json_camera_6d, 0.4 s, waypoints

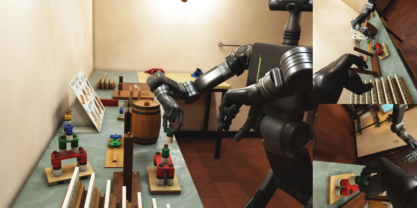R 56 102 1149, -21 96 -19, 84 8 -54, 20, tips 15 27 124, 24 62 125, 7 61 126, -10 43 56, -22 41 51. L 190 66 731, -40 89 23, 36 38 -85, 42, tips 15 -18 125, 24 -75 125, 6 -76 126, -10 -40 66, -21 -40 59. Base. Camera 602, 5 -96 -28
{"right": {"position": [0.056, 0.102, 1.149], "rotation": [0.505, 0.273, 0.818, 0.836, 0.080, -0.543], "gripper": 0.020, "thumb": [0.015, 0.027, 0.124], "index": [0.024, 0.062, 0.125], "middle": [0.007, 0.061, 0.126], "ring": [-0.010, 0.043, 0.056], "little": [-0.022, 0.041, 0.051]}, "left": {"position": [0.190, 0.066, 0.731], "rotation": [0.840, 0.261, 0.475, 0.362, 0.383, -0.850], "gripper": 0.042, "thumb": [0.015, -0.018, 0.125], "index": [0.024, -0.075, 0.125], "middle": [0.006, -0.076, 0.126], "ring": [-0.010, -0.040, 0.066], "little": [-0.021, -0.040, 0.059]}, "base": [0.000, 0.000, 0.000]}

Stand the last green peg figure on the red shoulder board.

{"right": {"position": [0.034, 0.117, 1.086], "rotation": [0.363, 0.251, 0.897, 0.921, 0.047, -0.386], "gripper": 0.006, "thumb": [0.016, 0.040, 0.121], "index": [0.023, 0.057, 0.123], "middle": [0.006, 0.054, 0.124], "ring": [-0.010, 0.043, 0.056], "little": [-0.021, 0.041, 0.051]}, "left": {"position": [0.190, 0.067, 0.731], "rotation": [0.842, 0.261, 0.472, 0.362, 0.375, -0.853], "gripper": 0.043, "thumb": [0.015, -0.017, 0.125], "index": [0.024, -0.075, 0.125], "middle": [0.006, -0.076, 0.126], "ring": [-0.010, -0.040, 0.066], "little": [-0.021, -0.040, 0.060]}, "base": [0.000, 0.000, 0.000]}
